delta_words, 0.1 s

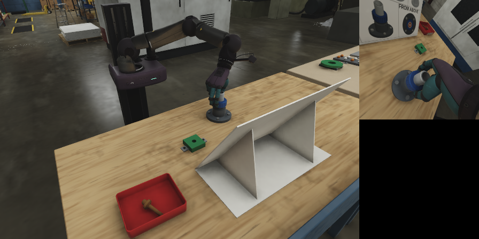R 148 438 777, -1 100 0, -59 0 -81, 48, tips 6 15 123, 23 79 125, 6 77 125, -10 43 55, -22 42 51. Base. Camera 1374, -2 56 83, 100 4 0

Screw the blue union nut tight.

R right 4 near 1 cw 1 open 4t501497500i500503500m500503500r500500500l501499501 B500500500
